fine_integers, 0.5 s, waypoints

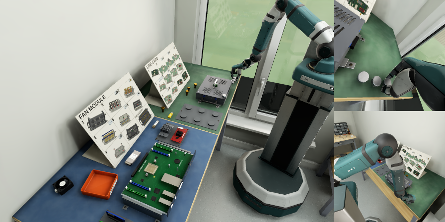R -13 -495 6, 0 0 -100, -18 -98 0, 9, tips 15 30 125, 15 64 125, 6 45 62. Base. Camera 1393 148 832, -57 -54 -62, -69 72 0
-1269,-49471,563,31275,-2811,35,939,1507,3035,12455,1543,6445,12545,645,4503,6238,0,0,0

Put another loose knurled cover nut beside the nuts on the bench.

-1256,-49471,528,31282,-2804,40,1668,1488,2617,12463,1569,6863,12547,645,4506,6230,-3,0,-1
